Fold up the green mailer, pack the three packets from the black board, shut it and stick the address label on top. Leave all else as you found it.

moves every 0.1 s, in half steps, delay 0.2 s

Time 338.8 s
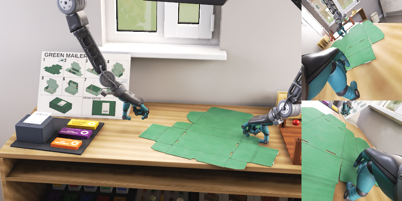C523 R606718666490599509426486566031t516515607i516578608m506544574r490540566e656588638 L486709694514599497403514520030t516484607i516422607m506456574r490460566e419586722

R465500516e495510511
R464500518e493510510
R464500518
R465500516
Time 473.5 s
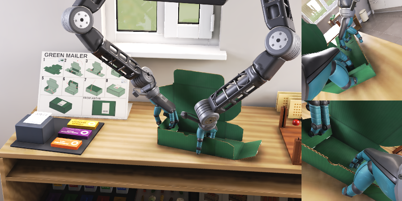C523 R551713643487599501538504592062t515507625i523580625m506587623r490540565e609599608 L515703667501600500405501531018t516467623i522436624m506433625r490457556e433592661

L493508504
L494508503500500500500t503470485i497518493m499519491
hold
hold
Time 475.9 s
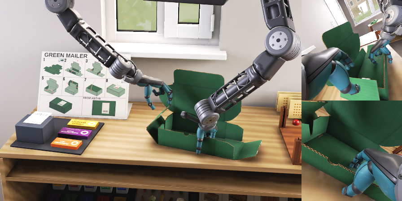C523 R551713643487599501538504592062t515507625i523579625m506587623r490540565e609599608 L510679671531595492408528474053t515487624i524419625m506419625r490459566e411581697

L430494530494464503500
L426494534496464504500
L436496527497470503500
L465498514
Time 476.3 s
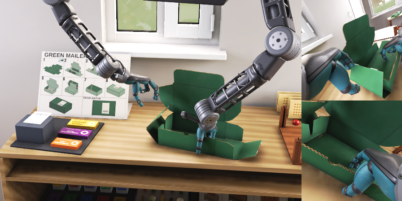C523 R551713643487599501538504592062t515507625i523579625m506587623r490540565e609599608 L496678677532594495418526449053t515487624i524419625m506419625r490459566e407574700

L492500503501496501500
hold
hold
hold
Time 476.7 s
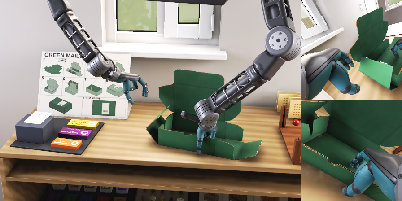C523 R551713643487599501538504592062t515507625i523579625m506587623r490540565e609599608 L488677681532595498426524438053t515487624i524419625m506419625r490459566e405570701

hold
L500500500
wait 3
L507498513487490499500
L515498525477478498500
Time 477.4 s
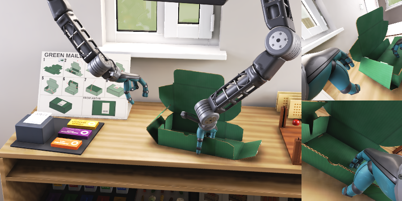C523 R551713643487599501538504592062t515507625i523579625m506587623r490540565e609599608 L488677681531595499426524438053t515487624i524419625m506419625r490459566e405570701

L519496532476474496500
L518496531476476499500
L516498529476476499500
L518498528474476498500
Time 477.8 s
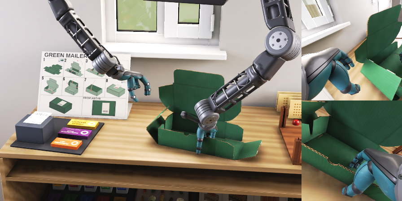C523 R551713643487599501538504592062t515507625i523579625m506587623r490540565e609599608 L492677686534593489437514424053t515487624i524419625m506419625r490459566e405570702

L519498524474474498500
L525498521477476498500
L547500509483484498500
L566500500490490499500
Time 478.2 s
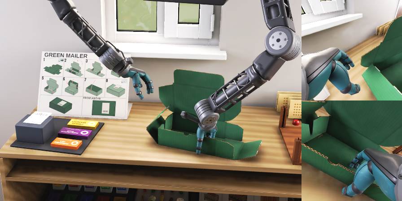C523 R551713643487599501538504592062t515507625i523579625m506587623r490540565e609599608 L496676691538590478452499412053t515487624i524419625m506419625r490459566e405570703

L572504486
L563506474
L543506469
L522506471
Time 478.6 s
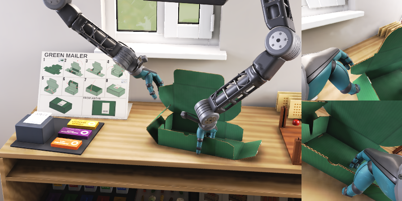C523 R551713643487599501538504592062t515507625i523579625m506587623r490540565e609599608 L510677690541588475458494409053t515487624i524419625m506419625r490459566e409578698

L505504474
L495502479
L494502486
hold
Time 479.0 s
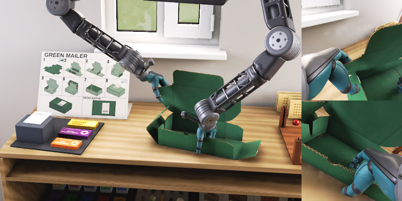C523 R551713643487599501538504592062t515507625i523579625m506587623r490540565e609599608 L515678684540588475458494409053t515487624i524419625m506419625r490459566e412583693

Li500501500m500502500
hold
L494500500t500494500m500501500
L478498515t500488500i499500500m500501500
L457494531i499500500m500501500
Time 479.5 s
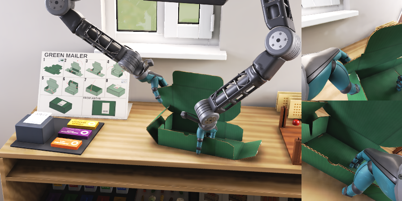C523 R551713643487599501538504592062t515507625i523579625m506587623r490540565e609599608 L514678683541588475458494409054t515487624i524419625m506418625r490459566e412583692

L437496531503504500500t500501500i500501500
L431500517508510500500t501494499i500508500m500507499r500500499
L443502501514516500500t500498500i501505500m500505500r500500501
L463504492521524498500t500498500i500512500m500512500
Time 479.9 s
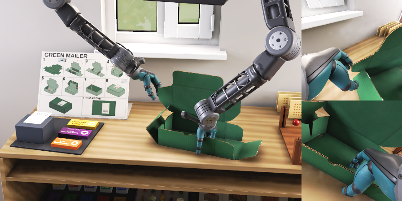C523 R551713643487599501538504592062t515507625i523579625m506587623r490540565e609599608 L504677688540588476456495410045t515479624i523419625m506419625r490459566e408577697

L473508488524528498500t499499501i500505500m500510501r500500501
L476508485524528498500t500498500i500505500m500505500
L477508484524526498500i500504500m500504500
L478510482524526498500t501491498i500506499m500505498r500500499
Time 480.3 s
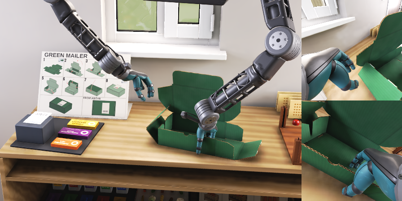C523 R551713643487599501538504592062t515507625i523579625m506587623r490540565e609599608 L496678687537591483440509420031t515476624i524430625m506431626r490460566e406572700

L481514482523528499500t502479494i499512497m499512496r500500497
L483516483523528499500t500497499i500503499m500503499r500500499
L487516488520528494500t499507502i500497501m500497502r500500501
L490516488517530488500
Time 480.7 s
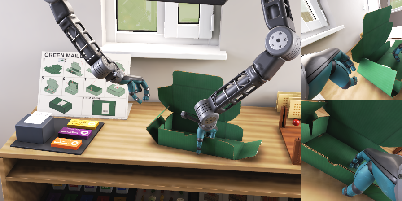C523 R551713643487599501538504592062t515507625i523579625m506587623r490540565e609599608 L492681684536593492426523437009t516462621i523438624m506439623r490459565e406573701

L491516489515530487500t499507502m500496501
L493518487514530486500
L496520490514530486500
L497520492514530486500e520528528
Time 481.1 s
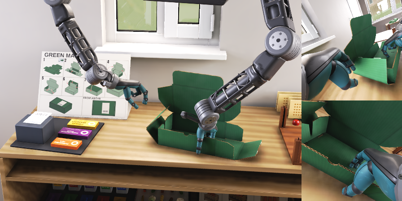C523 R551713643487599501538504592062t515507625i523579625m506587623r490540565e609599608 L490684681542591496417537459025t515473624i523433625m506434625r490459566e408576703

L498520490514530486500e525530535
L500522492514530486500e528532532
L500522492514532486500e529530530
L501522493514532486500e529530530
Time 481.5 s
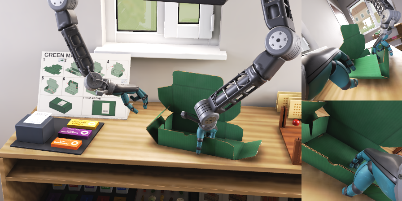C523 R551713643487599501538504592062t515507625i523579625m506587623r490540565e609599608 L490689679551586495415550483025t515473624i523433625m506433625r490459566e412582709

L501520493512530487500e532530530
L507520490512528487500e536530529
L524526487508518491500e542536520
L538530481e544540509
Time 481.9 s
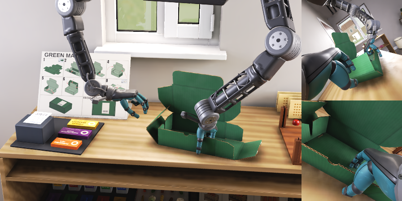C523 R551713643487599501538504592062t515507625i523579625m506587623r490540565e609599608 L491693677559580491420560508025t515473624i523433625m506433625r490459566e419588715

L528520485e528526502
hold
hold
hold
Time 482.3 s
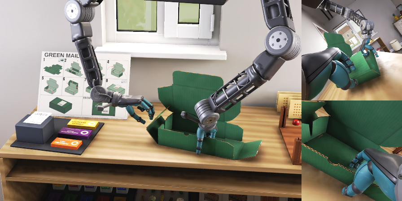C523 R551713643487599501538504592062t515507625i523579625m507587623r490540565e609599608 L497698674561579490423562514025t515473624i523433625m506433625r490459566e427595718

L515504493498500496500e518516501
L529508487498500490500e535530501
L539504485498500490500e534526505
L535496484499500499500e521514509
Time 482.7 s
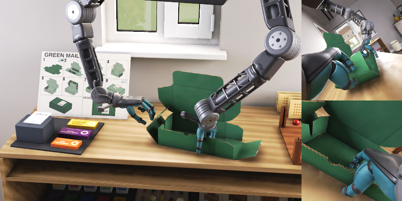C523 R551713643487599501538504592062t515507625i523579625m506587623r490540565e609599608 L499698673563577489424564513025t515473624i523433625m506433625r490459566e429597718

L535492484500500506500e509502508
L534492485502500510500
L532494486503500511500
L528498488503500511500
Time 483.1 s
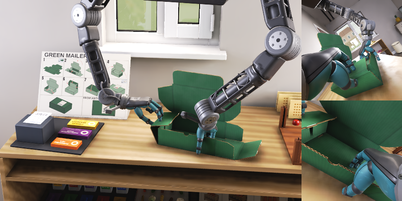C523 R551713643487599501538504592062t515507625i523579625m506587623r490540565e609599608 L507697669563577489424564513025t515473624i523433625m506433625r490459566e434600719

L524504490503500514500
L518508492503498517500
L510512496503500520500m501501501
L501516499502500521500t501500500
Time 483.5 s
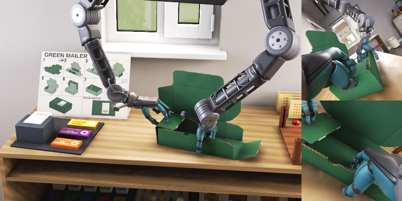C523 R551713643487599501538504592062t515507625i523579625m506587623r490540565e609599608 L513698667555583491418555515026t515473624i523433625m506432625r490459566e433600719

L497512500502500513500
Lm500502500
hold
Lm499503499
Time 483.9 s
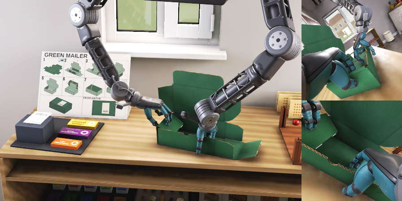C523 R551713643487599501538504592062t515507625i523579625m506587623r490540565e609599608 L514700667545589492413546516026t515473624i523433625m507432626r490459566e431599717

L499502501502500504500
L504506501502500516500
L510510501505502527500
L513510501506502531500m500503499
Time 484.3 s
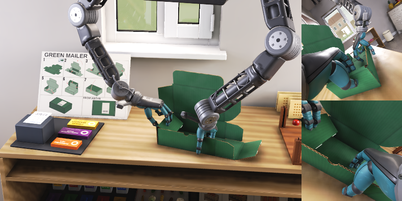C523 R551713643487599501538504592062t515507625i523579625m506587623r490540565e609599608 L514700667543590493411544516026t515473624i523433625m506432626r490459566e431599717

L513508501506502528500t499500500
L523502497505504518500
L524498498503504511500t499498500
L504504504505502513500e494482359
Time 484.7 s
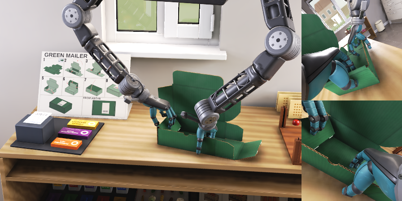C523 R551713643487599501538504592062t515507625i523579625m506587623r490540565e609599608 L516702667523597495405524519027t515475625i523433625m506434625r490459566e426597706

L496508504505502513500i500501500
L497508503505502513500t500489498i500503499m500503499r500500498
L502508504506504517500t501489498i500504499m500504499r500500497
L500510503508506524500t501493498m500503499
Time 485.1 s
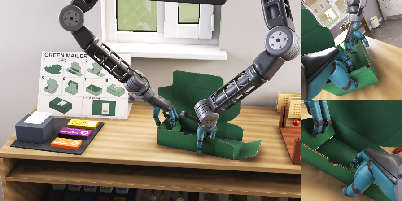C523 R551713643487599501538504592062t515507625i523579625m506587623r490540565e609599608 L517703666514599497404515522028t515476625i523433625m507434625r490459566e425594681

L500512503508508530500t500495499m500502500r500500497
L501512501509510531500t499498499i500499500r500500497
L500510503509508528500t499500500m500500501
L500506503506504517500r500499498
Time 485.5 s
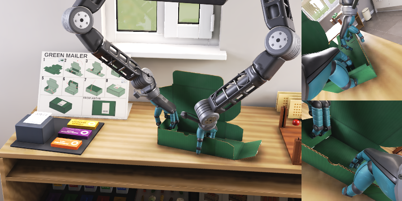C523 R551713643487599501538504592062t515507625i523579625m506587623r490540565e609599608 L516705667497600501404496528020t516472624i523437624m507436624r490459563e433592660

Lm500499500r500499500
Lt500501500i500499501r500500501
Lt500502501i500498501m500498501r500501505
Lt500497501i500503501m500499501r500501505
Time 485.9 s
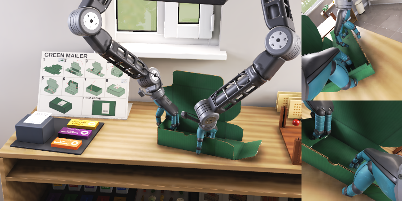C523 R551713643487599501538504592062t515507625i523579625m506587623r490540565e609599608 L516705667487599504406486531022t515472624i524435625m507435625r490459561e441592652

Li500505500
Lt500494500i500501500
Lt500496499i500503499m499502499
Lt502481493i498511496m499509496r500500499
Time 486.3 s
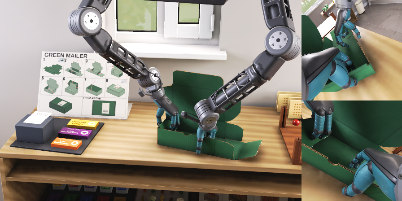C523 R551713643487599501538504592062t515507625i523579625m507587623r490540565e609599608 L516705667487599505406486530021t515471625i524436626m507433626r490460565e442592652

Lt504467485i497519493m499516493r500500497
Lt505461480i497521492m499518492
Li498514494m500511495r500500497
L501498499497500497500t505465482i498513495m500509497r500499498
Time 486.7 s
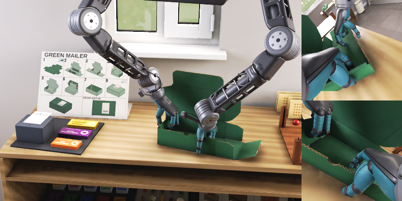C523 R551713643487599501538504592062t515507625i523579625m506587623r490540565e609599608 L515706667486599505406485531008t515465623i522443623m506442622r490459563e442592652

L501496499496500490500r500499497
L501496499495498487500t504467482
L503494497494498486500i498514494m499510495r500499497
L503494497494500486500t504469483
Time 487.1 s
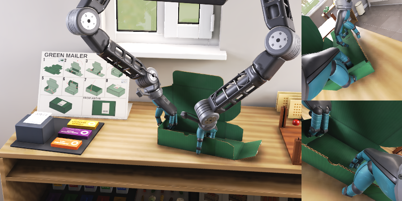C523 R551713643487599501539504592062t515507625i523579625m506587623r490540565e609599608 L514706668490599504406489531004t516462622i523443624m507442623r490458559e439592654

L503494497495500485500
L503492497495500485500i498515493r500500498
L503490497493500485500
L501490499494498486500
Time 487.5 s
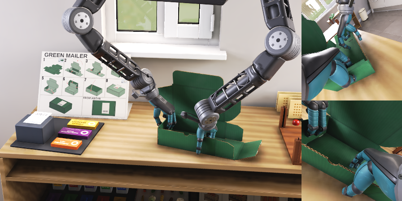C523 R551713643487599501538504592062t515507625i523579625m506587623r490540565e609599608 L514706668500600501405499531004t515461622i523443624m506442623r490457557e434593661

hold
L503494497
hold
R500522494
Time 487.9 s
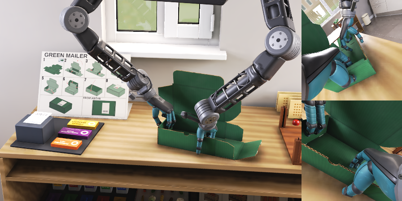C523 R551713643487599501538504592062t515507625i523579625m506587623r490540565e609599608 L514705668506600499405506531004t515461622i523444624m506442623r490456556e429593669

L503496497497500500500
L501504499490500502500
L503508500486500503500
L501512501483500506500t503468484i497513494
L502516504479500508500t504468483
L502518507473500511500t506467482m499509494
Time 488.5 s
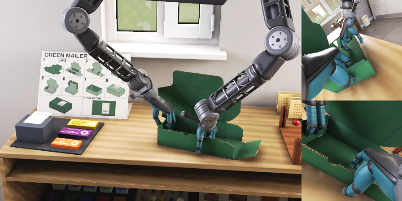C523 R551713643487599501538504592062t515507625i523579625m506587623r490540565e609599608 L514705668505600494405507531004t515462622i523445624m506443623r490456555e430594670

L500518508475500512500t507466482
L500520508482498508500m499508496
hold
hold
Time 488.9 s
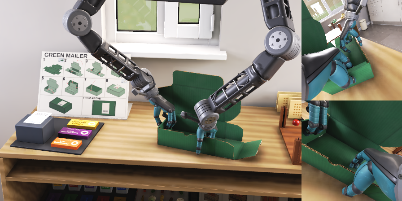C523 R551713643487599501539504592062t515507625i523580625m506587623r490540565e609599608 L515705667499598482405505532004t511465623i521447623m506446621r490457553e432597672

L499514507496496502500t507469485i499509495m500506496
L499510507499496501500t503486495i500504498m500503498r500500501
L500506506501496501500t500501500i500499500m500499500r500500499
L500502506503496500500t500503500i500498500m500498500r500500499
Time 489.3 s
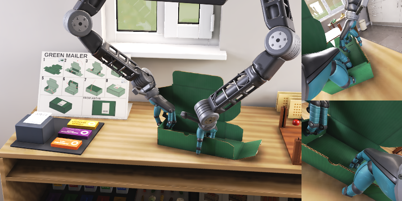C523 R551713643487599501539504592062t515507625i523579625m506587623r490540565e609599608 L515705667499598482405505532004t511465623i521447623m505446622r490457554e432597672

L499496504506498500500t500505500i500496500m500496500
L496486502507498498500t501515500i500483501m500483501r500502504
L494458494505498491500t502526501i501472503m500473503r500504506e467472499
L493430490504496484500t502526501i501470502m501471503r500502509e449456504
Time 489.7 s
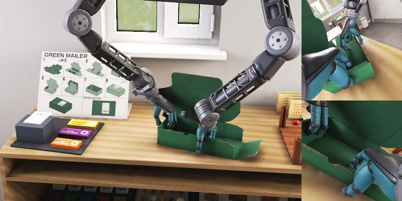C523 R551713643487599501538504592061t515507625i523579625m506586623r490540565e609599608 L515705668500599487405504531010t512468623i521444623m505443622r490457553e431596670

L498430484501488482500t502518501i502480501r500501506e453456503
R500514492 L508448480500480480500t501508500r500500506e468466505
R501476484 L515468478498474482500i501497500m500497500r500500504e476480513
R505434477 L514480474495468485500r500500503e480494533
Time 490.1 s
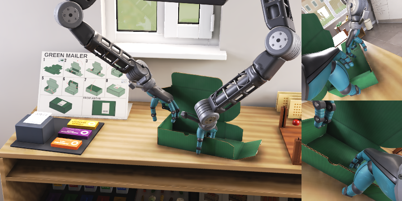C523 R551713643487599501538504592061t515507625i523579625m506586623r490540565e609599608 L515694666508599490405510528063t514493624i522415626m506415625r490460560e423588669

R519410474499498501500t500496500i500509500m500506501r500500501 L508488477494466486500i500499500e480506570
R535416475506496500500 L493494485494464492500r500500501e482514591
R550440470518492498500 L476496488494464494500e488508574
R561464462528486496500 L464500488494464497500e491498533
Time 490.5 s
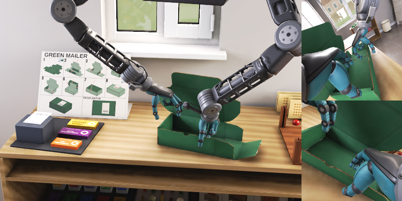C523 R553701639486599498538507592063t515506625i523584626m506584625r490540565e617592602 L518687661523597492403524504073t514498624i524410626m506410625r490460565e418586676

R566482460532484495500 L462500491496464499500e492490500
R564494462534484496500 L459502494499464504500e494486483
R556520468527488498500 L476502494496464507500e501490467
R547550473518492498500 L498504496492464509500
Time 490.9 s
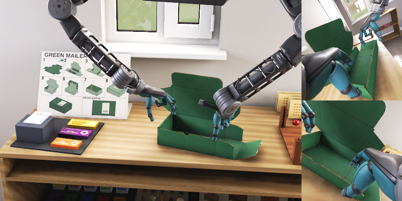C523 R565692632488598514530490595073t515503625i523591626m506590626r490540566e629585601 L511687659527596495406525476073t514498624i524410626m506410625r490460566e415585685

R532578484510496498500 L513504495490466510500
R520590491 L517504494490466510500
R508562497500500500500 L520504494490466510500
L522504494490466510500
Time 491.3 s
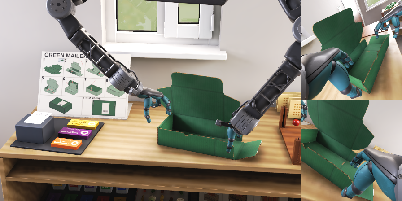C523 R576701627488595529523475594073t515503625i523591626m506590626r490540566e626590604 L509687658522598497415517451073t514498624i524410626m506410625r490460566e417584677

R503502497 L524502492490466510500
L522504494490466510500
L521504495490466510500
L521506495490466510500
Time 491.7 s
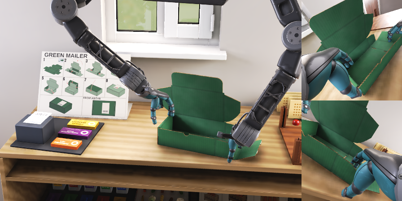C523 R577709627488595529523474594073t515503625i523591626m506590626r490540566e621595607 L513688656515599494430507429073t514498624i524410626m506410625r490460566e422585665

L520508494489466512500
L520514494490468510500
L529540489494478506500
L538570486497490503500
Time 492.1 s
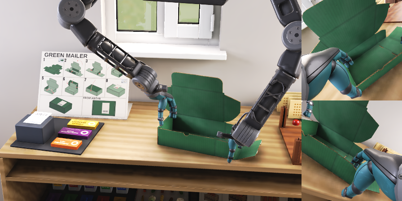C523 R577709627488595529523475594073t515503625i523591626m506590626r490540566e621595607 L518689655510599489450495413073t514498624i524410626m506410625r490460566e430585655

L531590491
L516596498
L504570504
L502538504
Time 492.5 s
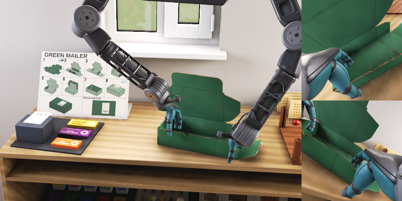C523 R577709626488595529523475594073t515503625i523591626m506590626r490540566e621595607 L524703652508599487460491409073t514498624i524410626m506410625r490460566e444593652

L500524500
L501522501
L499520499
L496518496496500502500m501496503
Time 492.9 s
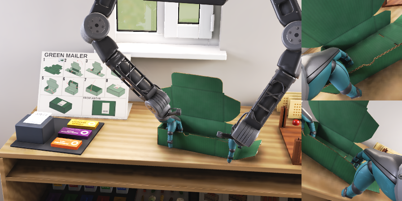C523 R577709627488595529523475594073t515503625i523591626m506590626r490540566e621594607 L525713653508599488460492409073t514498624i524410626m506410624r490460566e450599655

Lm501495504
hold
Lm501494504
hold
